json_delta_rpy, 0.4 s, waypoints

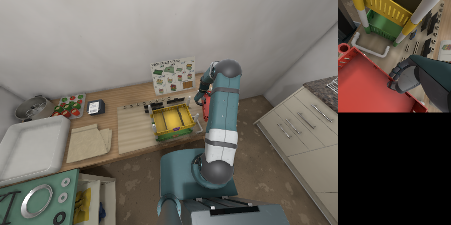R 568 -148 122, -11 -59 -80, 9 80 -60, 12, tips 15 34 124, 23 60 126, 6 62 125. Base. Head -4 58. Camera 10 168 895, 53 -3 -84, -6 -100 0

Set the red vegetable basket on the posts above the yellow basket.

{"arm": {"position": {"x": -7.4, "y": 60.6, "z": 154.8}, "rotation": {"roll": -3.5, "pitch": 12.1, "yaw": -19.6}, "grip": 0.00, "thumb": {"thumb_x": 1.6, "thumb_y": 13.2, "thumb_z": -4.2}, "index": {"index_x": -1.0, "index_y": -6.6, "index_z": -2.1}, "middle": {"middle_x": -0.3, "middle_y": -7.5, "middle_z": -3.1}}, "base": {"forward": 0.2, "left": 0.0, "turn_left": 0.0}}
